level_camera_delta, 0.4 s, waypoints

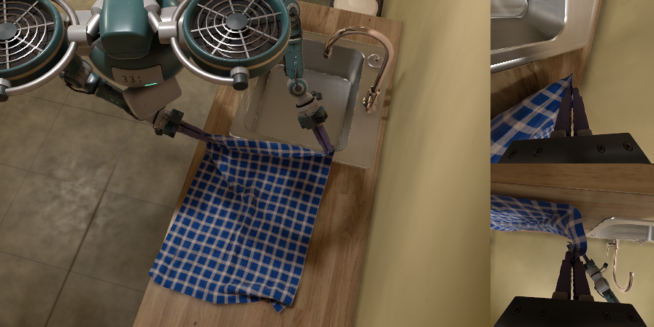R -126 1358 760, 91 31 -28, 30 0 95, 3. L 264 1345 712, 47 65 -59, 79 -61 -4, 3. Camera 1458, 0 90 44, 100 0 0

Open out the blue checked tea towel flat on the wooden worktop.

R519546567505500516502 L522554574530495487502
